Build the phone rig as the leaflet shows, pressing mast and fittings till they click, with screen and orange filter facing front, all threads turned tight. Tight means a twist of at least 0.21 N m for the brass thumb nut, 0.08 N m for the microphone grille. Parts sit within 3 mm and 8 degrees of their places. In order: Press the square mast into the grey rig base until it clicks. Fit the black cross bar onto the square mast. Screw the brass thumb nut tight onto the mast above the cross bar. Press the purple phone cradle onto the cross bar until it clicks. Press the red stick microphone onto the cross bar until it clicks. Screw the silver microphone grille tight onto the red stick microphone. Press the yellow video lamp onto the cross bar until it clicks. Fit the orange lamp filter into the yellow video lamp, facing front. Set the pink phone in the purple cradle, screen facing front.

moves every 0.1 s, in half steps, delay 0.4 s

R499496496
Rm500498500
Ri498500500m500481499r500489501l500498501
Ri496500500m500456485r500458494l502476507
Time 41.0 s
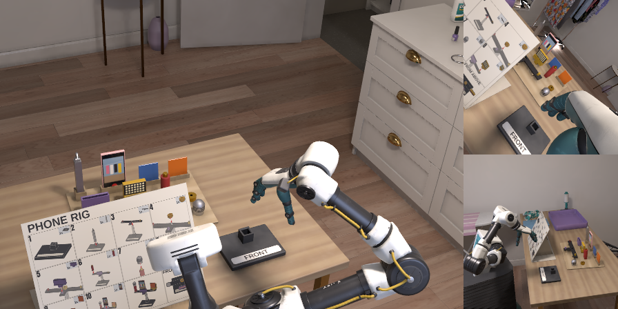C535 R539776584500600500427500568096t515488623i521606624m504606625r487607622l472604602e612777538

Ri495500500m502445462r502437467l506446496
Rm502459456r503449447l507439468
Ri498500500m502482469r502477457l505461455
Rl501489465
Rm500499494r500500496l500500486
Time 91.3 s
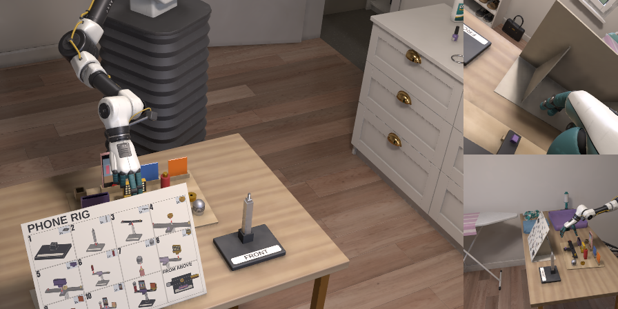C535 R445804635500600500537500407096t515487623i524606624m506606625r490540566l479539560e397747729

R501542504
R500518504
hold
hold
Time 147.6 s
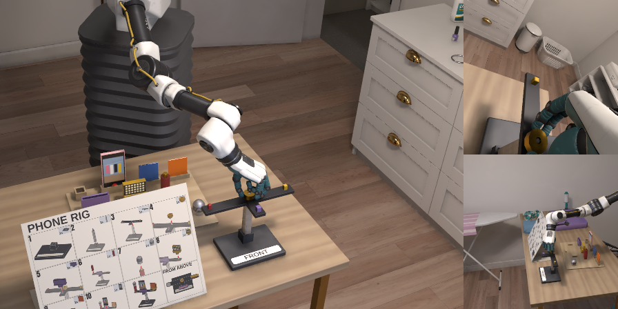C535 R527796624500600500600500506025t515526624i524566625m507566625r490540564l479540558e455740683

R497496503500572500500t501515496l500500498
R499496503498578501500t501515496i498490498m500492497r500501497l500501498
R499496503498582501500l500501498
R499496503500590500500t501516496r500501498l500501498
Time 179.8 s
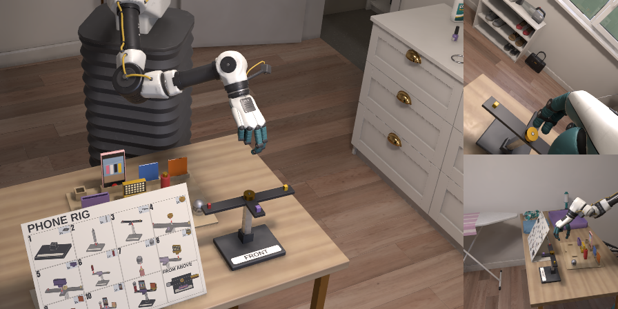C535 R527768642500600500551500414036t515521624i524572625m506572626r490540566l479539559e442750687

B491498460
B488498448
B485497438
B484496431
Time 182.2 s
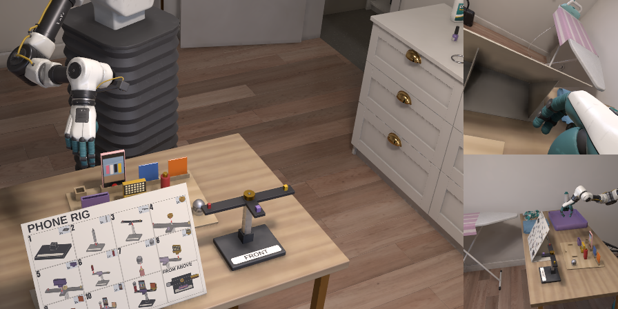C535 R420774626500600500506500400036t515521624i524572625m506572626r490540566l479539559e364749705

R491594561502478499500
R491590557500480500500
R491586550500482500500
R496566534500488500500
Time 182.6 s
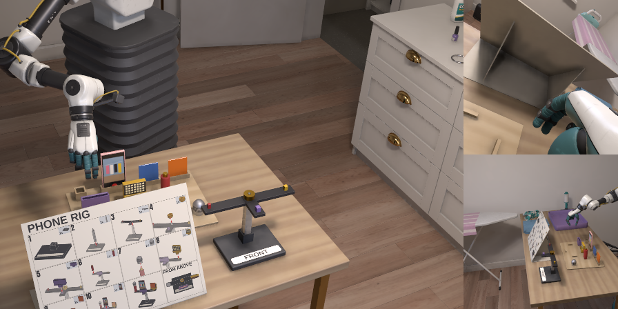C535 R417794638500600499522500402036t515521624i524572625m506572626r490540566l479539559e351748713

R498550518500494500500
R502524506
hold
hold
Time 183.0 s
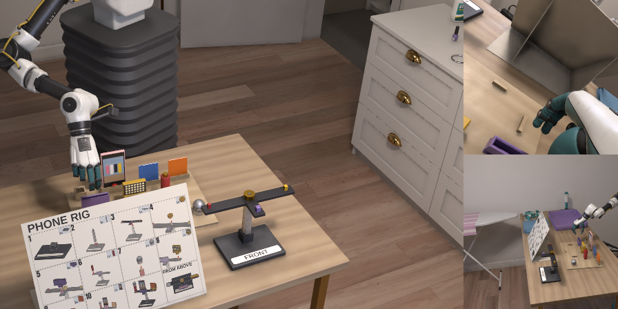C535 R415813650500600500535500406036t515521624i524572625m506572626r490540566l479539559e346754724

hold
hold
hold
hold
hold
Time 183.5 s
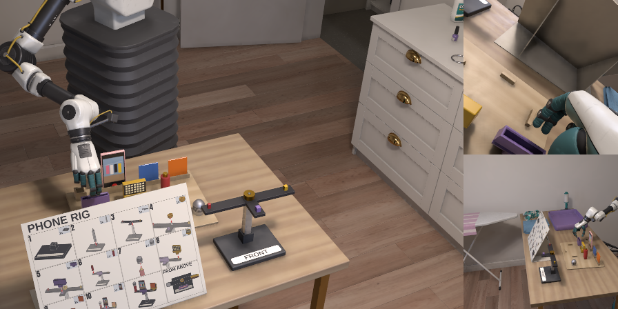C535 R415817651500600500536500407036t515521624i524572625m506572626r490540566l479539559e348759729

R506512500500498500500
R508526499
R507536502
R505538502
R504534500
R503524501
R501510502
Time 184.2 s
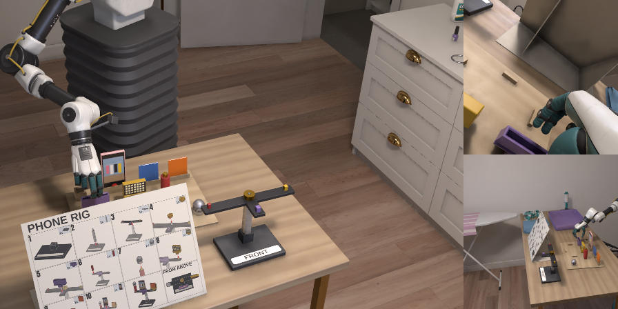C535 R416820650500600500537500407036t515521624i524572625m506572626r490540566l479539559e350761730

R501502502
hold
hold
Rt500505500i500495500m500495500
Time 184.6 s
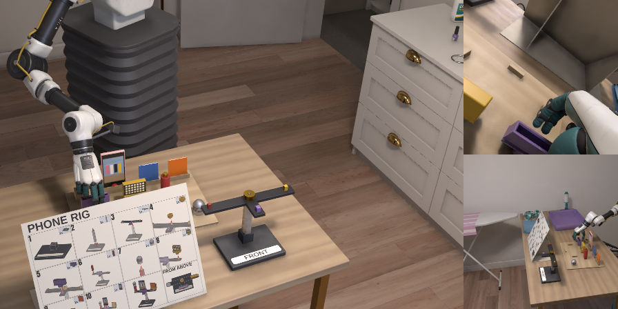C535 R416828650500600500537500407036t515521624i524572625m506572626r490540566l479539559e355766734

hold
Ri500495500m500494500
Rt500504500i500495500m500494500
Rt500504500i500495500m500494500
Rt500504500i500495500m500494500
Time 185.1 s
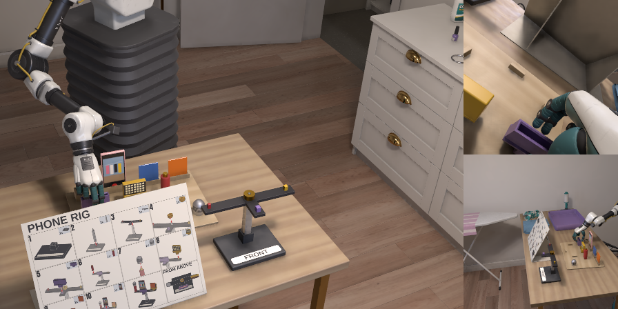C535 R416828650500600500537500407031t515523624i524570625m506569626r490540566l479539559e355767734

Rt500504500i500495500m500494500
Rt500504500i500495500m500494500
Rt500499500i500495500m500499499
Rt500503499i499499499m500497498
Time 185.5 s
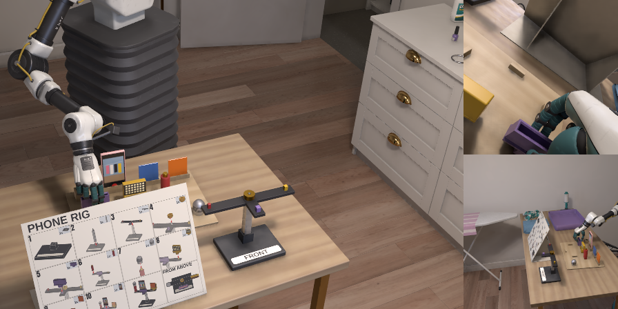C535 R416828650500600500537500407019t515529624i524563625m506562626r490540566l479539559e355767734

Rt500509498i499498499m500496498r500500499l500500499
Rt501514496i499497498m500494497r500500497l500500497
R501494502t501514496i499495498m500493497
R502474499i499494498r500500497
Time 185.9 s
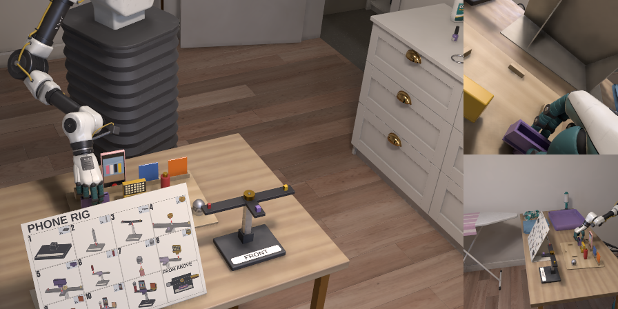C535 R416828650500600500537500407015t515529625i524559626m506559626r490540566l479539559e355767734

R502448495m499492497r500500497l501501498
R506420487502502499500l501501498
R507404480502504499500r500500497l501501498
R510400475500506500500l500500498
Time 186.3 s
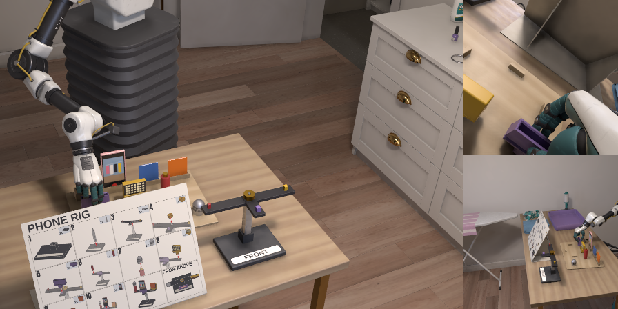C535 R416828651500600500537500407013t516531624i524560625m507559625r490540563l479539557e355766734

R510400471500508500500r500501497l500500498
R511400468500508500500
R511400466500508500500m500493497r500501498l500501498
R511404468500508500500
